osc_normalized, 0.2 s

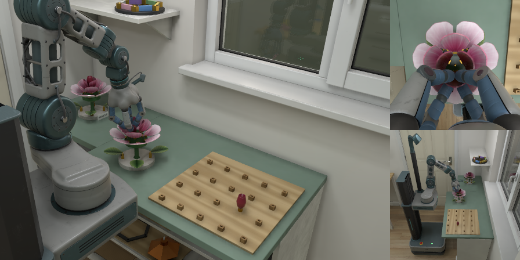R 415 189 165, 23 0 -97, -70 -70 -16, 13, tips 0 -14 157, 13 0 158, 0 18 156, -18 0 157. Base. Camera -416 -664 771, 73 51 -47, 59 -81 4

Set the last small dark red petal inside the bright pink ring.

[0.000, 0.000, 0.000, 0.000, 0.000, 0.000, 0.62, 0.000, -0.030, 0.005, 0.025, 0.000, -0.001, 0.000, 0.026, 0.003, -0.023, 0.000, 0.003, 0.000, 0.000, 0.000]
